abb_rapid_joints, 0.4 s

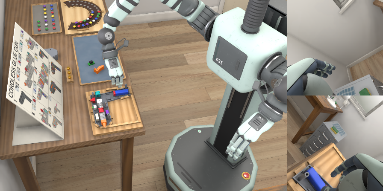R joints 138 24 -23 104 -44 -33 -82, 445 -281 79, -1 3 -100, 29 96 3, 13, tips 13 21 104, 13 58 105, 5 36 62, -8 34 56. L joints 170 61 50 120 79 -17 -37, 419 309 305, 0 0 -100, -100 0 0, 81, tips 13 10 103, 18 -89 104, 3 -89 105, -11 -90 102. Torso joints 665. Base. Camera 1007 569 1096, -44 -53 -73, -80 60 4
T_ROB_R: MoveAbsJ [138.0,23.8,-23.1,103.7,-44.4,-33.2,-81.5], vmax, fine, tool0;
T_ROB_R: g_MoveTo 13.1;
T_ROB_R: Set_thumb [12.8,21.2,104.1];
T_ROB_R: Set_index [12.6,57.6,105.0];
T_ROB_R: Set_middle [5.5,36.2,61.8];
T_ROB_R: Set_ring [-8.1,33.8,55.5];
T_ROB_L: MoveAbsJ [170.4,60.8,49.6,119.6,79.2,-16.5,-36.9], vmax, fine, tool0;
T_ROB_L: g_MoveTo 80.6;
T_ROB_L: Set_thumb [12.6,10.3,103.3];
T_ROB_L: Set_index [17.7,-89.0,104.3];
T_ROB_L: Set_middle [3.4,-89.5,105.3];
T_ROB_L: Set_ring [-10.6,-90.1,102.1];
Set_torso [665.5];
Set_base [0.0,0.0,0.0];

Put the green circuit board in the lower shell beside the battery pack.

T_ROB_R: MoveAbsJ [142.7,25.6,-27.1,109.8,-39.9,-22.8,-73.9], vmax, fine, tool0;
T_ROB_R: g_MoveTo 2.0;
T_ROB_R: Set_thumb [13.3,32.2,101.4];
T_ROB_R: Set_index [14.0,47.1,102.3];
T_ROB_R: Set_middle [5.4,36.4,61.7];
T_ROB_R: Set_ring [-8.8,33.8,54.3];
Set_base [0.0,0.1,0.0];
